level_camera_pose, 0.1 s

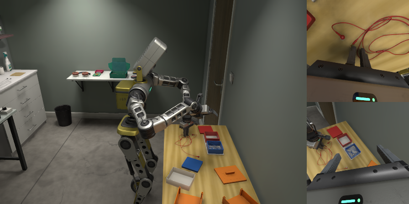R 331 682 1283, 61 63 48, 78 -38 -49, 110. L 250 988 1551, 0 100 0, -76 0 -65, 14. Base. Camera 1801, 0 41 91, 100 1 0
R583671571561563548578462451110 L562747638500600500424500435014 B500500500

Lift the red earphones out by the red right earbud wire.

L562747638500600500424500435000
